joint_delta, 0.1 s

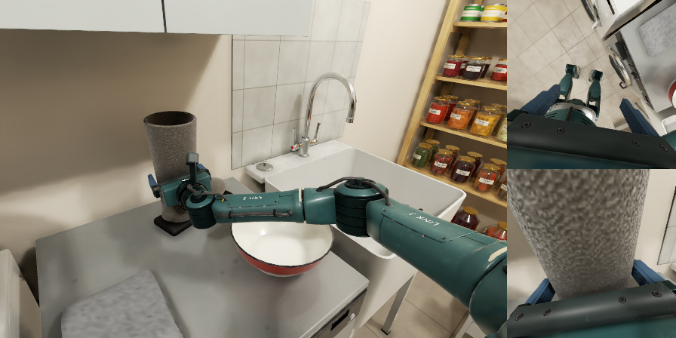R joints 46 67 -56 69 -17 -50 -83, 577 -697 999, 62 -78 -7, -77 -63 11, 110. L joints 128 8 -81 96 -50 98 -86, 285 -43 1212, 0 0 -100, 0 -100 0, 110. Torso joints 394. Camera 298 -107 1350, 10 -88 -47, -99 -14 4

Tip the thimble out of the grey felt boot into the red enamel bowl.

R487494510500530497528500 L500500500501500500500500
